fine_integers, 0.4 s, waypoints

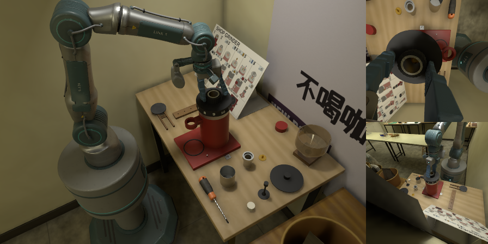R 472 -69 272, 1 1 -100, -99 15 -1, 69. Base. Camera 206 -814 980, 15 67 -73, 94 -32 -10
47190,-6860,27199,-20415,23716,-2,6859,0,0,0

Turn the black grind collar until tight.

47527,-7905,27110,-24159,19910,63,4959,2,21,0
